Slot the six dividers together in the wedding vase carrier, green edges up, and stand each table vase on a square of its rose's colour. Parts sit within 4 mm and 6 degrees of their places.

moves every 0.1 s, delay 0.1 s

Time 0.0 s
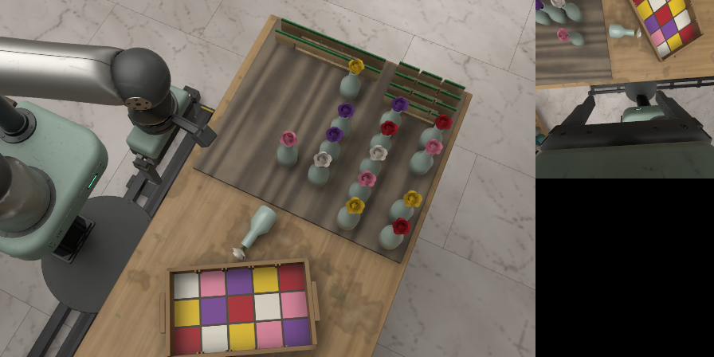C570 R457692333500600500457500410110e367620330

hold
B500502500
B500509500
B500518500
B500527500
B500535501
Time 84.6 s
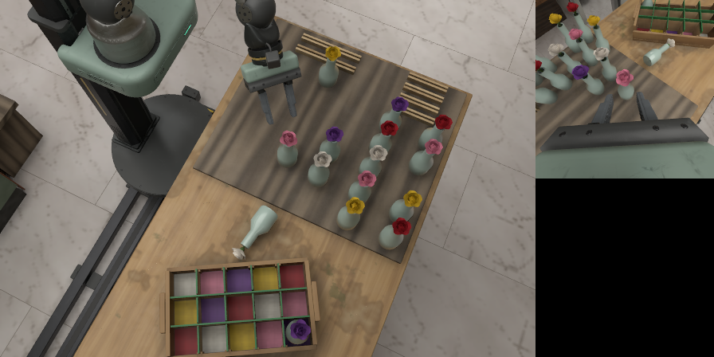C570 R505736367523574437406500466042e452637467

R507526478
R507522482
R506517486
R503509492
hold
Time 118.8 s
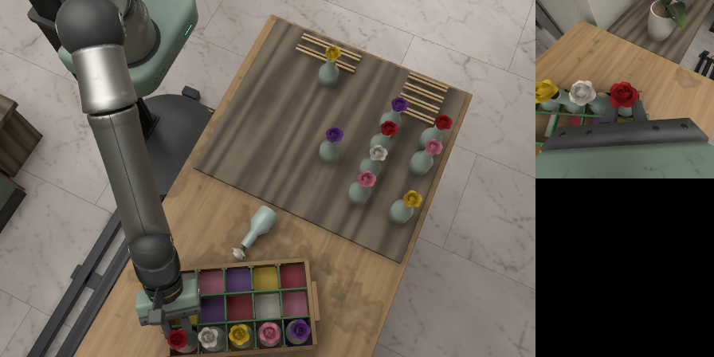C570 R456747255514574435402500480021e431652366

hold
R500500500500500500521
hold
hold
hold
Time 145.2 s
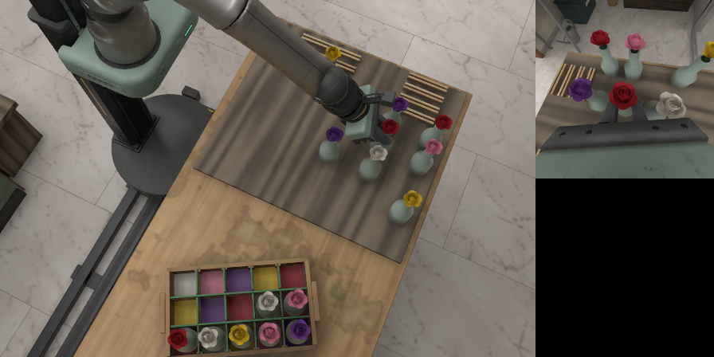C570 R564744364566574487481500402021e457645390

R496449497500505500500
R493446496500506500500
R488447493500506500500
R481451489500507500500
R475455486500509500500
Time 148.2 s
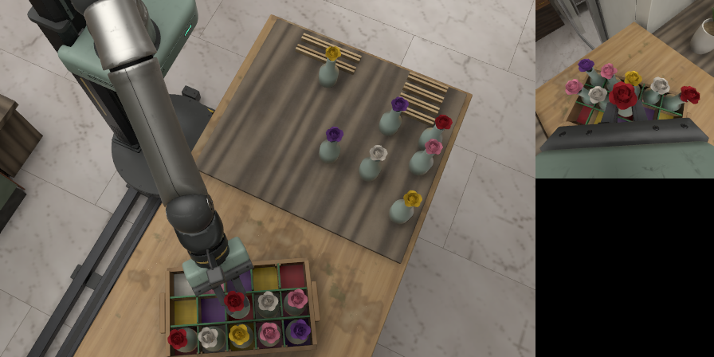C570 R483733271530575441411500455021e436643378

hold
hold
R501502501
R501505501
R500510501
R499515500
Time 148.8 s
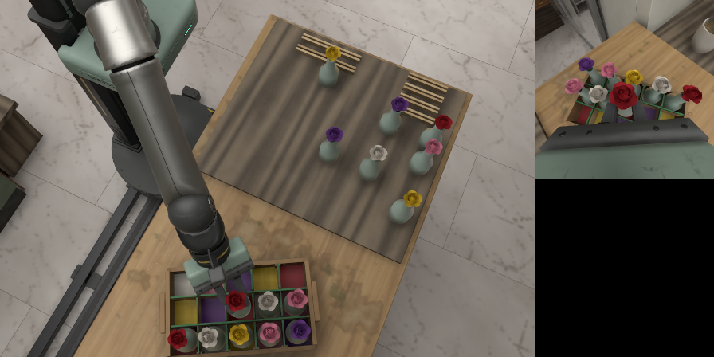C570 R484734271530575441411500455021e436643378

R500520500
R500523500
R500521500
R500516500
R500510501
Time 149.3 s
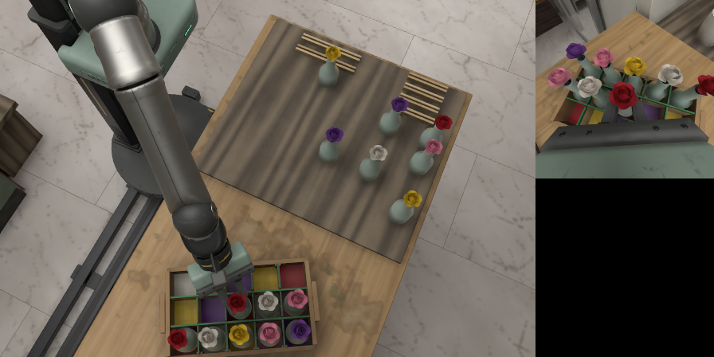C570 R483745271530575441411500455021e437647373

R500506500
hold
hold
R500501500500500500521
hold
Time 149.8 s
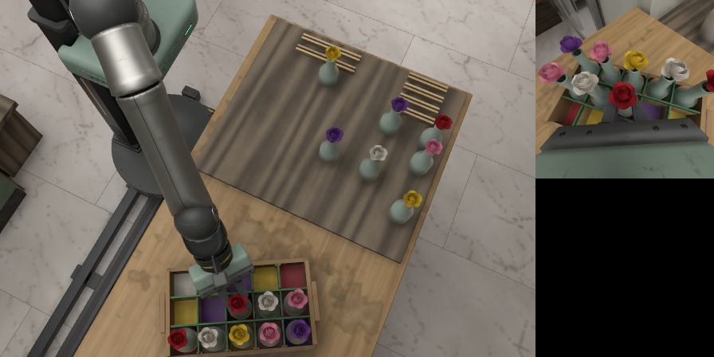C570 R483748271530575441411500455021e437649372

hold
hold
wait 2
R496490507
R493480516
R491473524500497500500
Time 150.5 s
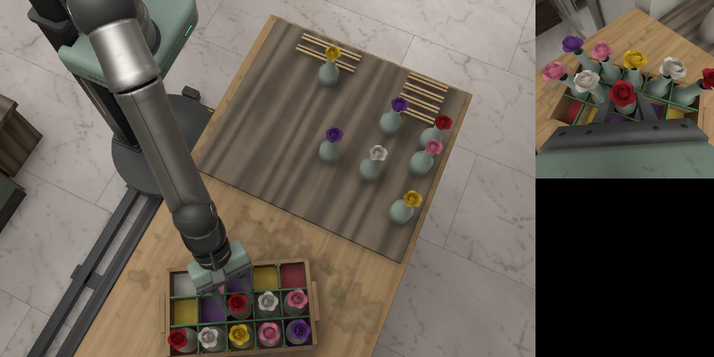C570 R482745273530575441411500455042e436647373

R493472530500493500500
R498472538500490500500
R505474546500487500500
R512480550500485500500
R516485552500485500500
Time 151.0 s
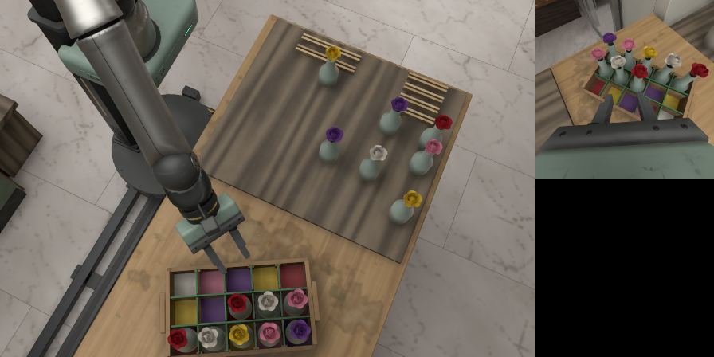C570 R482730294540574446420500441042e423634386

R521490552501484500500
R524494552501483500500
R525498552500484500500
R528499552500484500500
R528501551501484500500
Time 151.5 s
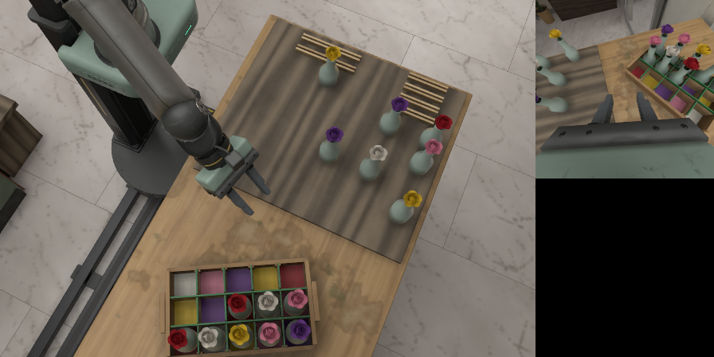C570 R494726323553575460441499420042e412628396

R528502550501484499500
R529503549500484499500
R529504549500484500500
R530506548501484500500
R530507545501485499500
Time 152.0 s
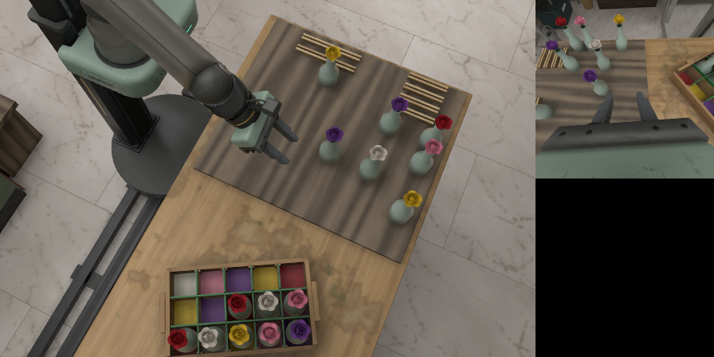C570 R510728350563575478467499405042e410628397

R526509533500489499500
R520510520500493500500
R511507509500496500500
hold
hold
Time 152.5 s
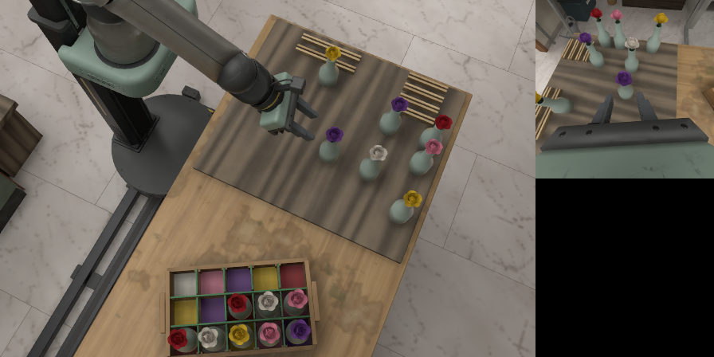C570 R521732363566574488482500402042e416630391

hold
R510512498
R521524496
R526529496
R522526496
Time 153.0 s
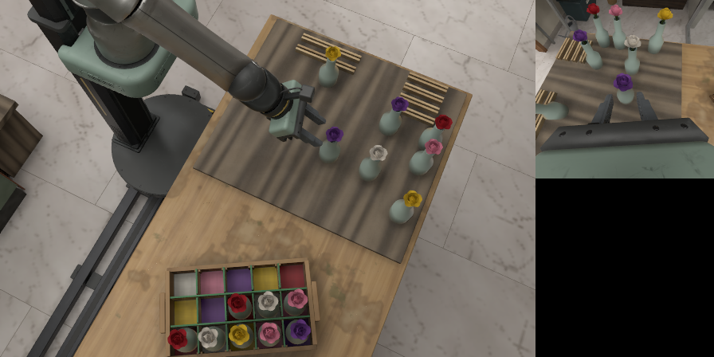C570 R527739362566574488482500402042e422633387

R519522497
R516517497
R508509499
hold
hold
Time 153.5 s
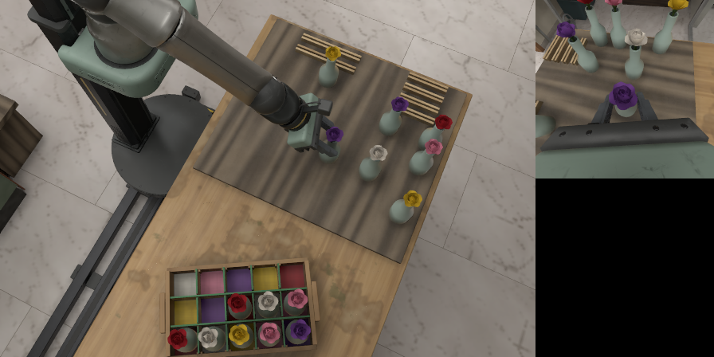C570 R535748360566574488482500402042e433640380

R500500500
hold
R500500500500500500460
R500500500500500500460
R500500500500500500470
hold
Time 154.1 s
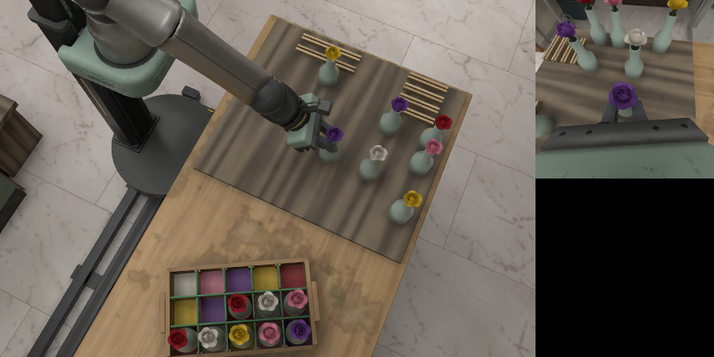C570 R534748360566574488482500402021e433640380

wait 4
R494489496500502500500
R486480490500505500500
R473479481500509500500
R462485474500512500500
R456488470500514500500
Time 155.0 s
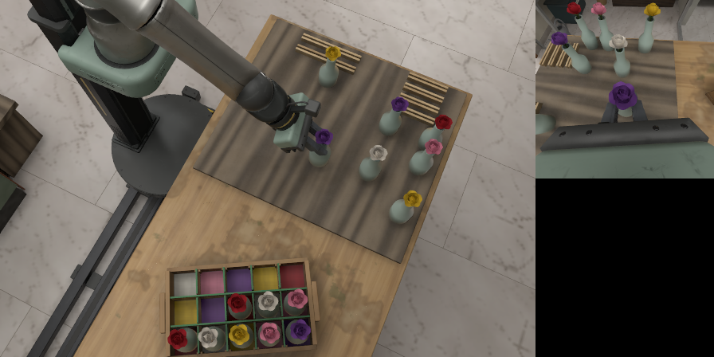C570 R526741354564574481472500404021e428635385

R455490469500514500500
R457491468500514500500
R458491465500514500500
R461491462500515500500
R463491458500515500500
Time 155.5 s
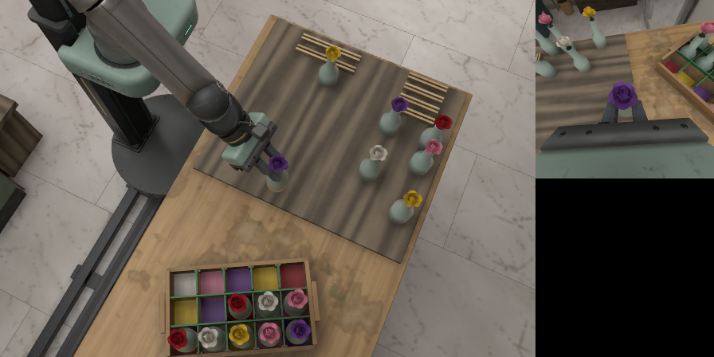C570 R502736336557574465447500415021e414630393

R467491456500515500500
R469492453500515500500
R474491452500514501500
R476491451500514500500
R479492450499515500500
